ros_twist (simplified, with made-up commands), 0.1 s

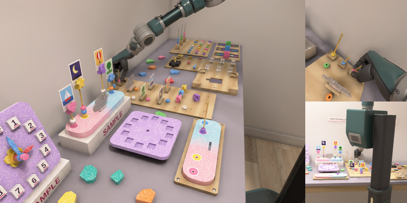R 616 -476 864, 6 5 -100, 91 -40 4, 1, tips 15 35 124, 16 58 126, 7 44 65, -10 41 57, -21 41 52. Base. Camera 669 381 1255, -20 -83 -52, -97 23 1

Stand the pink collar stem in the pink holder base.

twist: {linear: {x: 0.000, y: 0.000, z: 0.087}, angular: {x: 0.00, y: 0.00, z: 0.00}}
gripper: {position: 0.000}
thumb: {thumb_x: 0.000, thumb_y: 0.000, thumb_z: 0.000}
index: {index_x: 0.000, index_y: 0.000, index_z: 0.000}
middle: {middle_x: 0.000, middle_y: 0.010, middle_z: 0.000}
ring: {ring_x: -0.010, ring_y: 0.007, ring_z: -0.004}
little: {little_x: 0.000, little_y: 0.000, little_z: 0.000}
cmd_vel: {linear: {x: 0.000, y: 0.000}, angular: {z: 0.00}}
